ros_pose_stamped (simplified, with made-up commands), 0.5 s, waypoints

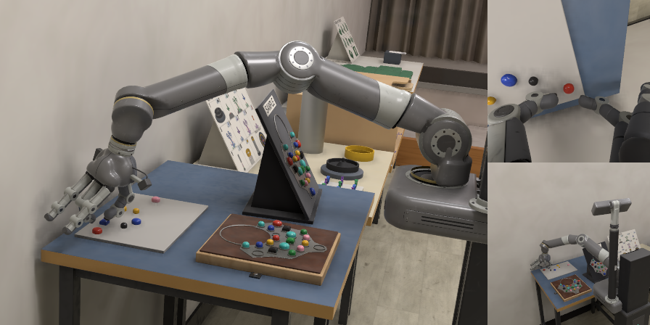R 791 326 880, 26 4 -97, 32 94 13, 33, tips 0 -30 158, 30 125 157, 0 27 160, -30 124 157. Camera 74 1777 1525, 24 -93 -29, -96 -28 8
pose: {position: {x: 0.7909, y: 0.3256, z: 0.8804}, orientation: {x: 0.169, y: 0.977, z: 0.044, w: 0.124}}
gripper: {position: 0.0332}
thumb: {thumb_x: 0.0000, thumb_y: -0.0298, thumb_z: 0.1580}
index: {index_x: 0.0303, index_y: 0.1245, index_z: 0.1571}
middle: {middle_x: 0.0000, middle_y: 0.0268, middle_z: 0.1596}
ring: {ring_x: -0.0303, ring_y: 0.1241, ring_z: 0.1574}

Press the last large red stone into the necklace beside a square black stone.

pose: {position: {x: 0.7929, y: 0.3259, z: 0.8744}, orientation: {x: 0.170, y: 0.976, z: 0.047, w: 0.129}}
gripper: {position: 0.0335}
thumb: {thumb_x: 0.0000, thumb_y: -0.0297, thumb_z: 0.1581}
index: {index_x: 0.0303, index_y: 0.1249, index_z: 0.1574}
middle: {middle_x: 0.0000, middle_y: 0.0269, middle_z: 0.1595}
ring: {ring_x: -0.0303, ring_y: 0.1244, ring_z: 0.1571}
